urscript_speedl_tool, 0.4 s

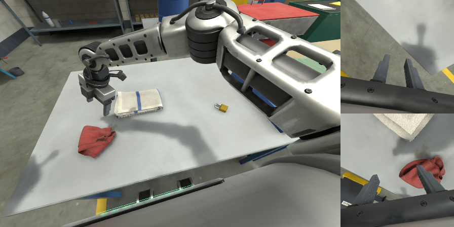R -287 346 290, -42 90 -7, 78 32 -54, 78. L -516 304 118, -20 97 13, 64 24 -73, 31. Base. Head -14 54. Camera 453, 0 81 59, 100 0 0

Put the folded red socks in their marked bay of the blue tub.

speedl(in_tool([-0.071, 0.027, 0.024, 0.02, 0.01, 0.65]), a=5) # right
rq_move(54) # right
speedl(in_tool([0.000, 0.000, 0.000, 0.00, 0.00, 0.00]), a=5) # left
rq_move(184) # left
set_base([0.000, 0.000, 0.000])
set_head([0.00, 0.00])
